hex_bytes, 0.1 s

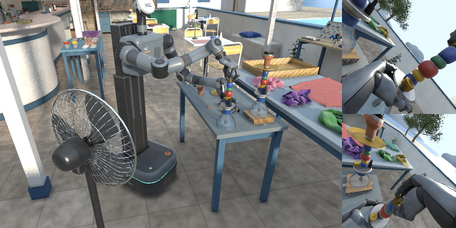R 348 464 1375, 5 100 5, 82 -1 -58, 24, tips 15 27 123, 25 66 125, 6 68 124, -14 43 56. L 348 649 1385, -51 9 -86, -86 -12 50, 80, tips 19 -1 125, 29 -105 124, 6 -88 125, -17 -97 121. Base. Camera 1492, -1 45 89, 100 1 0

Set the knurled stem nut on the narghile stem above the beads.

800800800800800800BBF800800800800800800800800800800800800800800800800800800536800800800800800800800800800800800800800800800
